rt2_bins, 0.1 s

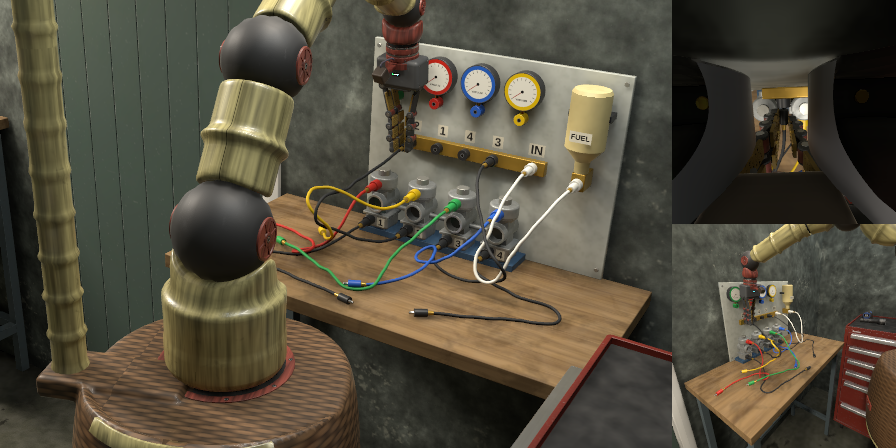R 766 -146 212, 12 -5 -99, -38 -93 1, 13. Base. Camera -915 -297 746, 91 15 -39, 18 -98 3

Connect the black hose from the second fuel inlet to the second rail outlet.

0 127 129 128 128 130 128 255 128 128 128
